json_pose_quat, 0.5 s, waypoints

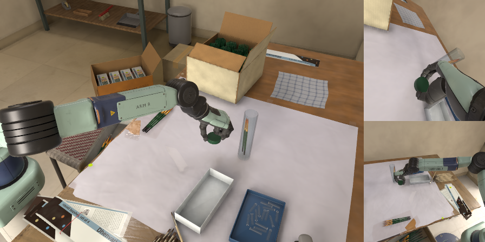R 389 -593 89, 0 0 -100, 64 -77 0, 39, tips 16 18 125, 24 73 126, 6 72 126, -10 42 56, -22 42 51. Camera -300 -812 781, 68 33 -66, 43 -90 -1
{"arm": {"position": [0.389, -0.593, 0.089], "rotation": [0.001, 0.940, 0.342, 0.001], "gripper": 0.039, "thumb": [0.016, 0.018, 0.125], "index": [0.024, 0.073, 0.126], "middle": [0.006, 0.072, 0.126], "ring": [-0.010, 0.042, 0.056], "little": [-0.022, 0.042, 0.051]}}

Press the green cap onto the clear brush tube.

{"arm": {"position": [0.397, -0.624, 0.214], "rotation": [-0.001, 0.966, 0.257, -0.003], "gripper": 0.025, "thumb": [0.016, 0.039, 0.120], "index": [0.023, 0.062, 0.124], "middle": [0.005, 0.061, 0.122], "ring": [-0.010, 0.041, 0.057], "little": [-0.021, 0.042, 0.051]}}
